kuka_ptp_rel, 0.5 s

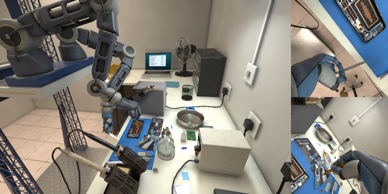R joints -17 70 -20 129 -11 -67 21, 636 -122 142, 19 3 -98, 97 12 19, 0, tips 20 36 102, 20 49 106, 4 40 103, -9 32 50. L joints 33 111 41 117 19 -32 45, 468 -118 24, 15 -94 -31, 10 -30 95, 0, tips 16 -31 90, 18 -42 92, 5 -37 55, -8 -35 49. Torso joints 723. Camera 813 -630 516, -21 87 -45, 98 20 -6

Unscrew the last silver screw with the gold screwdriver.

R: PTP_REL {A1 -1.82, A2 -6.87, A3 2.51, A4 1.54, A5 19.71, A6 14.69, A7 4.38}
L: PTP_REL {A1 -2.06, A2 -3.96, A3 0.43, A4 2.25, A5 2.35, A6 -0.80, A7 -0.33}
